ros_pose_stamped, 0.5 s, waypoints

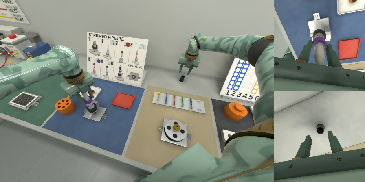R 514 -593 85, 9 -12 -99, -79 -61 0, 43. L 535 20 140, 0 0 -100, 38 -93 0, 37. Base. Head -28 48. Camera 145 -37 545, 59 -31 -74, -47 -88 0
right_pose: {position: {x: 0.5141, y: -0.5925, z: 0.0855}, orientation: {x: 0.896, y: -0.438, z: 0.066, w: 0.034}}
right_gripper: {position: 0.0428}
left_pose: {position: {x: 0.5354, y: 0.0201, z: 0.1398}, orientation: {x: -0.981, y: -0.192, z: 0.001, w: 0.001}}
left_gripper: {position: 0.0369}
base: {forward: 0.0000, left: 0.0000, turn_left: 0.000}
head: {pan: -0.488, tilt: 0.839}

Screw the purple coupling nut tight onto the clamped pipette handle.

right_pose: {position: {x: 0.5143, y: -0.5928, z: 0.0860}, orientation: {x: 0.896, y: -0.438, z: 0.066, w: 0.034}}
left_pose: {position: {x: 0.5350, y: 0.0209, z: 0.1316}, orientation: {x: -0.978, y: 0.209, z: 0.003, w: -0.002}}
left_gripper: {position: 0.0270}
base: {forward: 0.0003, left: 0.0004, turn_left: 0.000}
head: {pan: -0.474, tilt: 0.838}
